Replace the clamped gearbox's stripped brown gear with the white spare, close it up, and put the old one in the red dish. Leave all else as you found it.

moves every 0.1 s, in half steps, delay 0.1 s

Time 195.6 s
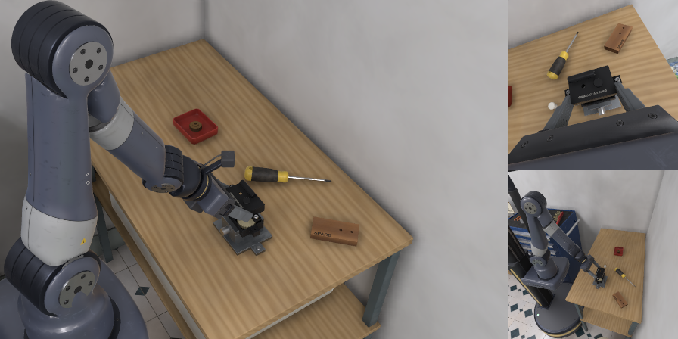C545 R503728452555576535554500416078e448606405

hold
R501500499501498501500
R501502499501496501500
R500504497
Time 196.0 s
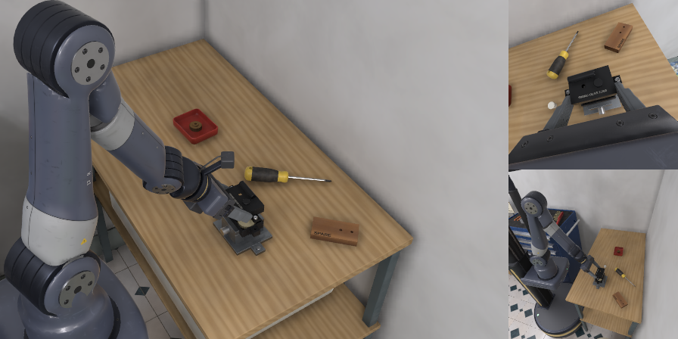C545 R503728452555576535554500416078e448606406

R499504499
R500504500
R500506500
R501510499501500499500
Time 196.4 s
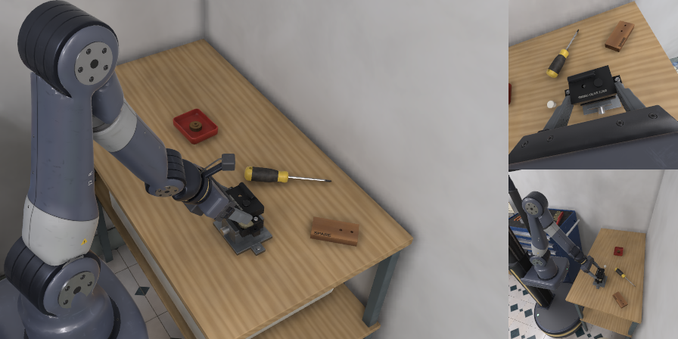C545 R503730452554576536555500416078e450607407

R501514499503498500500
R500514500504498501500
R500512500504498504500
R499508499503498503500
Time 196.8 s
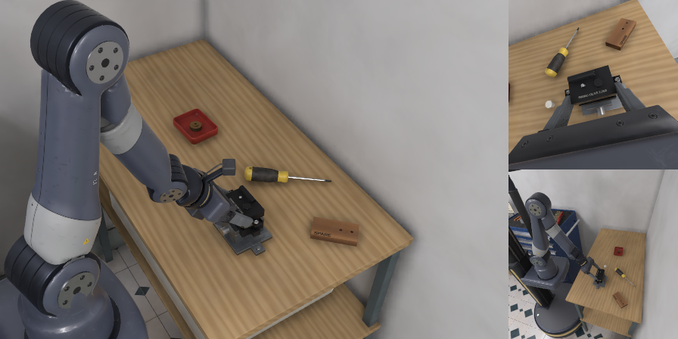C545 R503732452554575538556502417078e453608410

R500506497
hold
hold
hold
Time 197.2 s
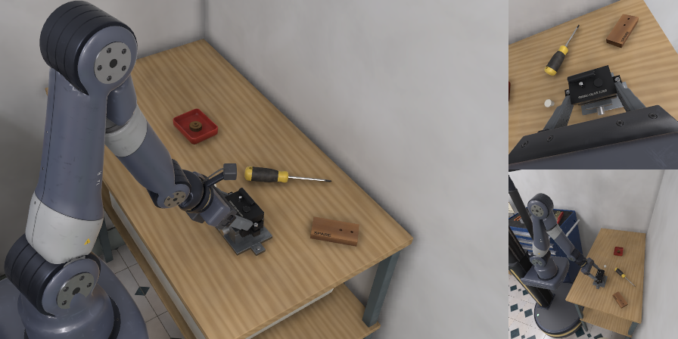C545 R503734451553575539556504417078e454609410

hold
R500500500
R500502500
hold
R500502497
R500502497
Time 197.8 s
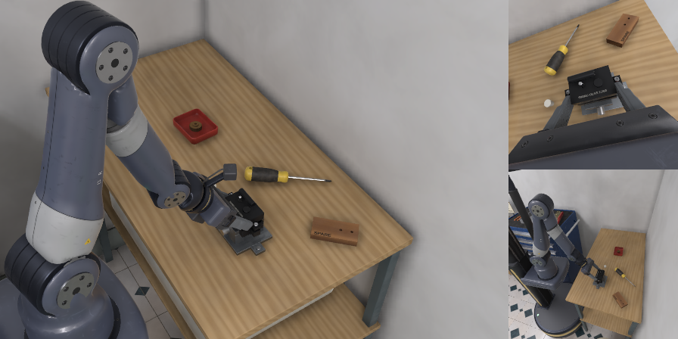C545 R503734452553575539556503417078e455609411

R501502499500502500500
R500500500
hold
hold
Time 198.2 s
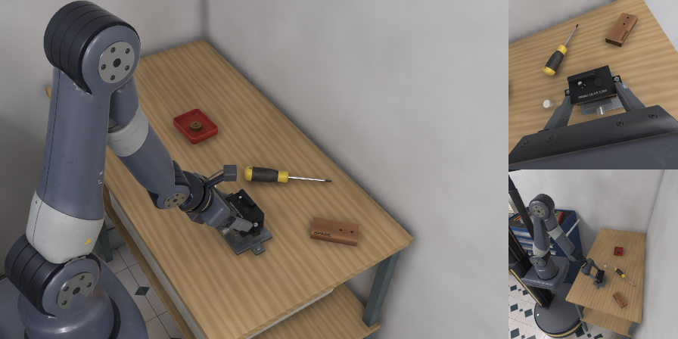C545 R503735451553575539556503417078e455609411

hold
hold
R500500500499500499500
R500502500497500497500
R500502500497500497500
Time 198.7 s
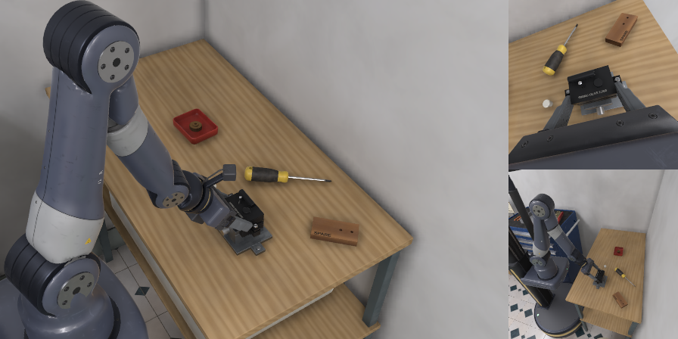C545 R503735451554576538555502417078e455609412

hold
R500502500499500499500
hold
R500502500
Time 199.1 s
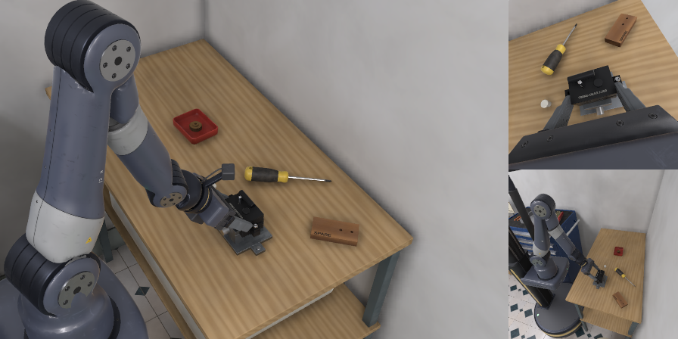C545 R503735452555575536555500417078e455610413

hold
R500502500500502500500
hold
hold
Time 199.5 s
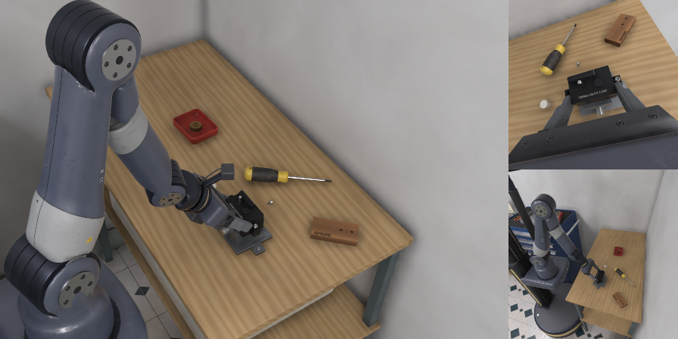C545 R503736452555575536554500416078e455610414

hold
hold
hold
R499500499
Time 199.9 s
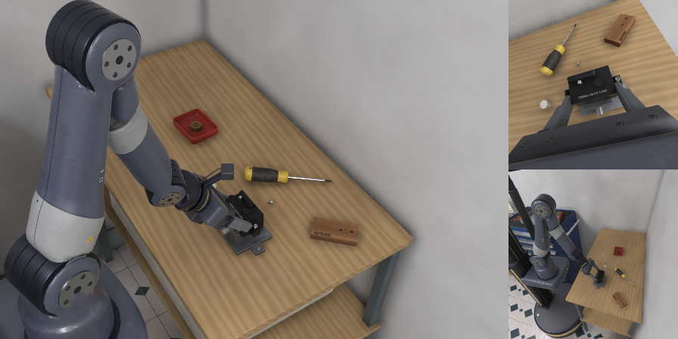C545 R503736452555575536554500416078e455610414

hold
hold
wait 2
R499502499500500500512
hold
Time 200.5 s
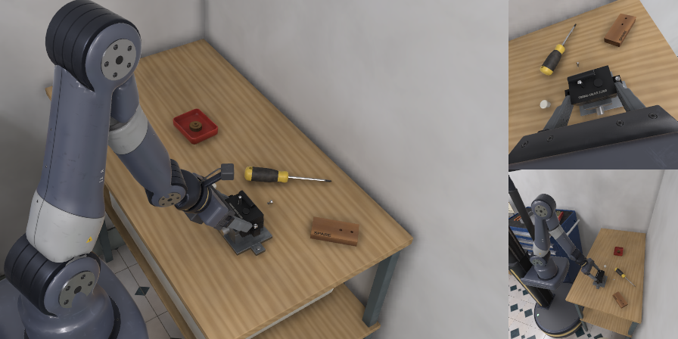C545 R503736452555575536554500416078e455610414

hold
hold
hold
hold
R494482495
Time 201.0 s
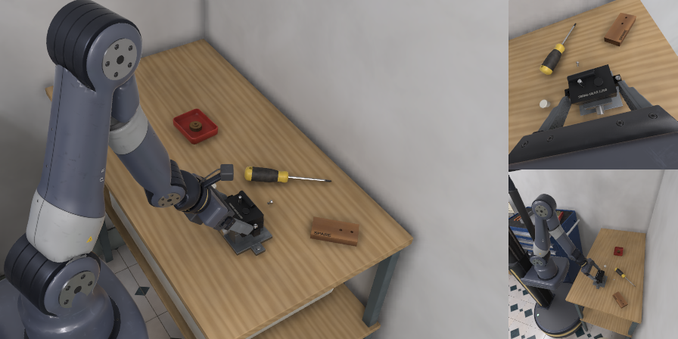C545 R503736452555575536554500416090e455610414

R488466492
R487458491
R490456491500502500500
R494454495500506494500
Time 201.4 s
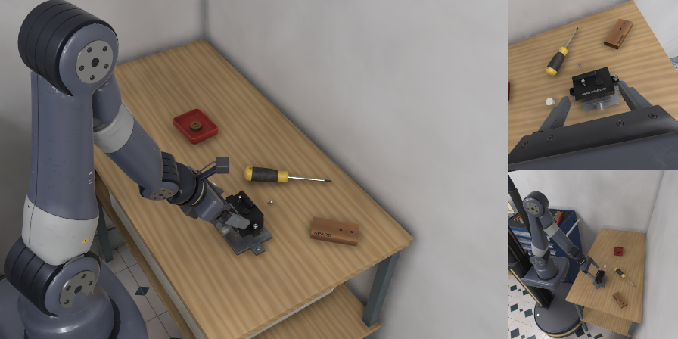C545 R500729450555575536554500416090e449607407

R500454503498510490500
R511456512496518486500
R521458519494528483495
R531474528485538487500
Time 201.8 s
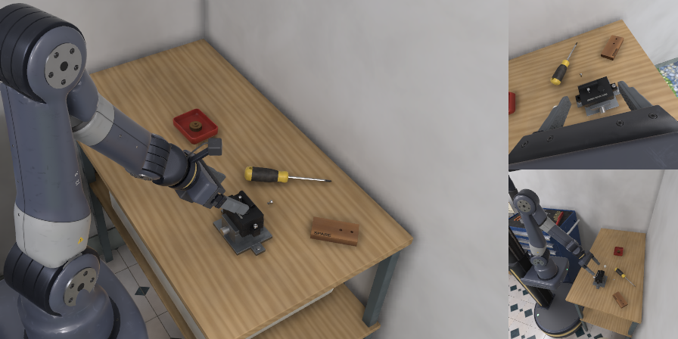C545 R502719452565571528545494411090e441604400

R539490538476546494495
R540508542468548509495
R539520541466546526500
R536530538465540544495
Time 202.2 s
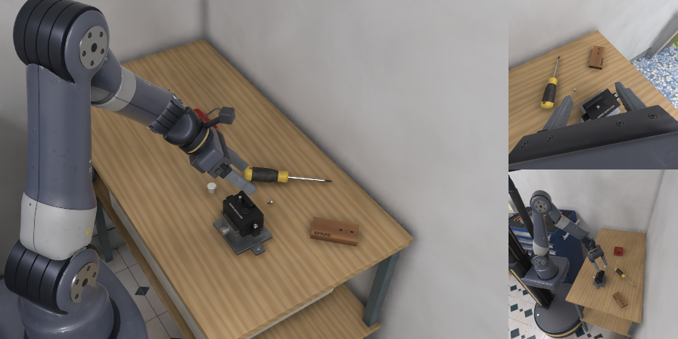C545 R510718460568573492515476404080e445608415

R533538538472532561500
R529540534482520570495
R527542533491510575500
R523544529501500576495
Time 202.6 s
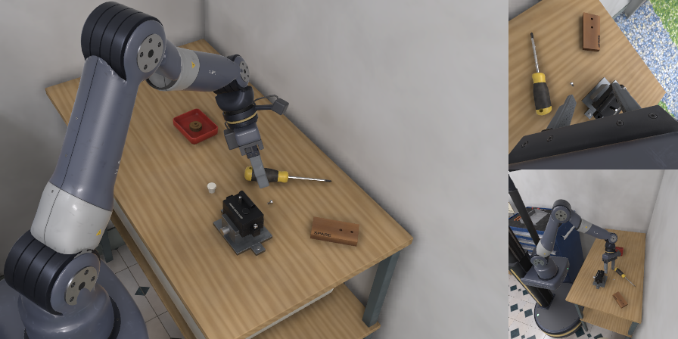C545 R517726468526590466510462408070e461620431

R520546526511494575500
R518552522519488571495
R514558518525484568500
R509554511524486551495
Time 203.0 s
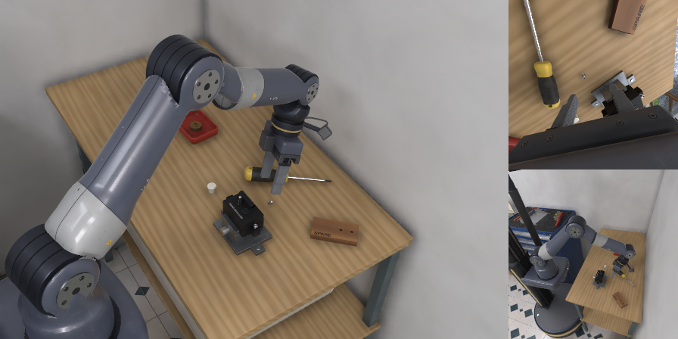C545 R522737473476593473531481407060e481637438

R504546504519490533500
R500526500511494518495
hold
R499498499500500500495
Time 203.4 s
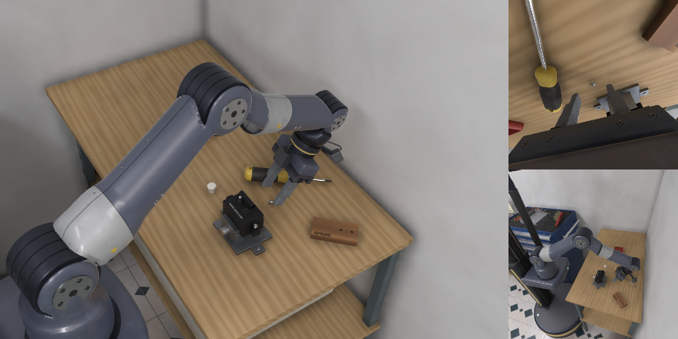C545 R523746474456588481540500408050e492650439

hold
R499498499500500500495
hold
R499500499501500499495
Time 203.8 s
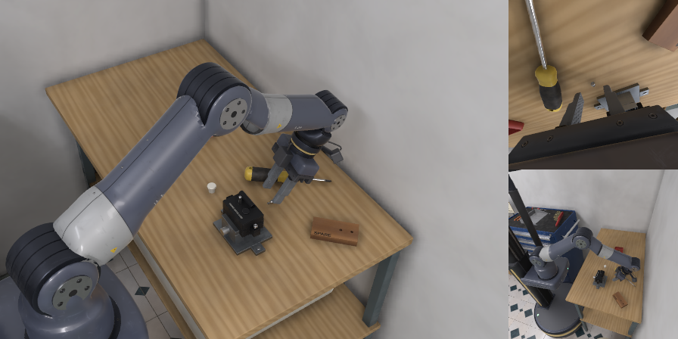C545 R523745474456588481540500408040e492650439

hold
R500498497500500500495
R501498499
R500498500500500500495
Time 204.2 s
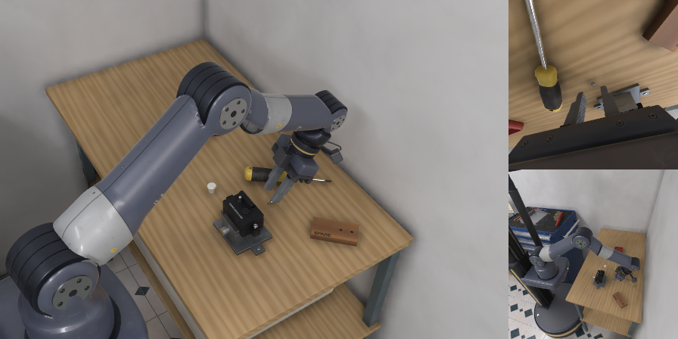C545 R523745474457588482540500408030e492650439

R499498499
R499500499499500501500
R498502496496500507500
R498506496494498513500
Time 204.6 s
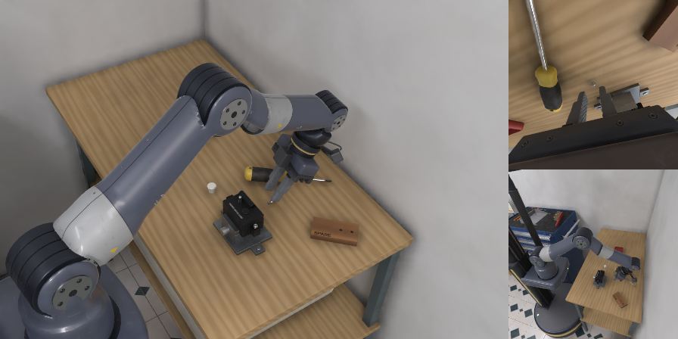C545 R523746475456588481540500408025e492651439

R498508496494498516500
R497508494492498517497
R497508494492500517500
R498510496492500517500
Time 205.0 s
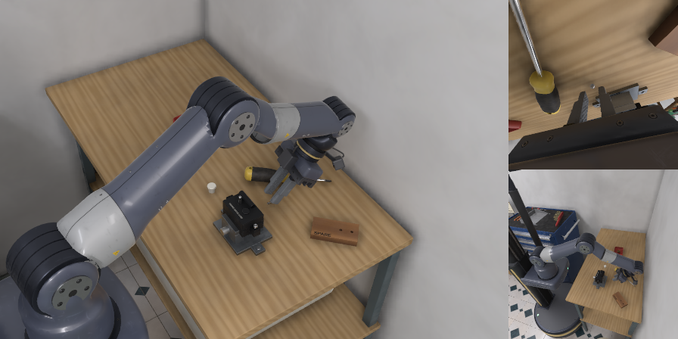C545 R522747474446580476541500409022e496659441

R497510494495498514500
R496510496496498510500
R497510497
R497510497
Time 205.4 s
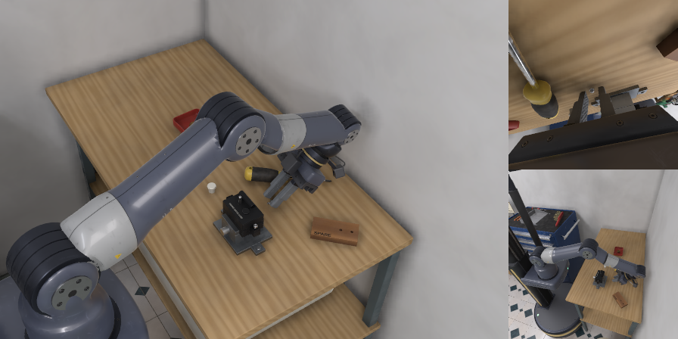C545 R522750473439574472541500409022e499667442

hold
hold
R499504499
R499500499
R501498499
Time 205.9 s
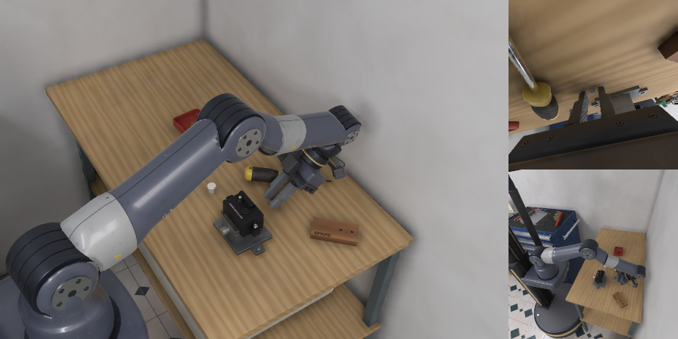C545 R522750473439574472541500409022e499668442

hold
hold
hold
hold
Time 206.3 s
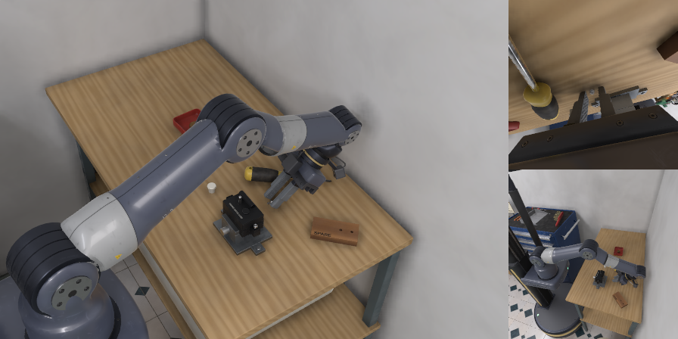C545 R522750473439574472541500409022e499668442

hold
R499498499
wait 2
R499498499500500500495
hold
R499498499500500500495
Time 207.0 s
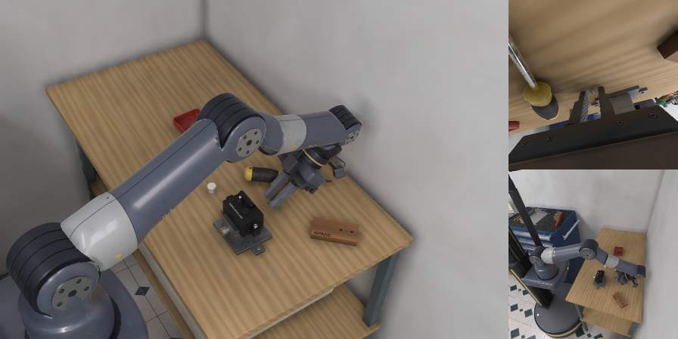C545 R522750473439574472541500409017e499668442

R499498499500500500495
hold
R500498497500500500497
hold
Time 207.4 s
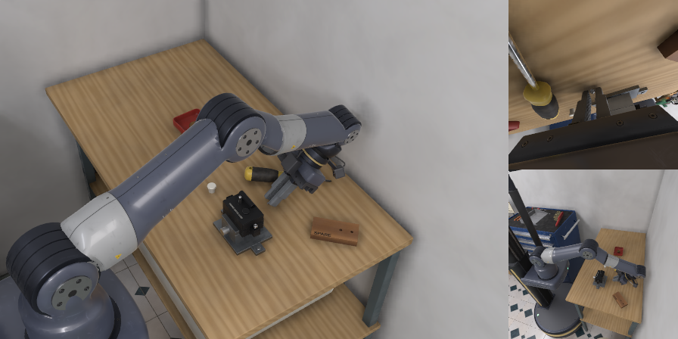C545 R522750473439574472541500409009e499668442

R500500497501500499497
R499500499
R499498499500500500500
hold
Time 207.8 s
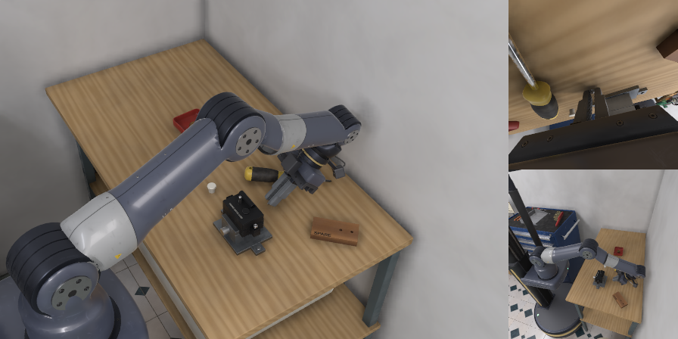C545 R522750473439574472541500409008e499668442

hold
R499490499
R499482499
R497474497498506493500
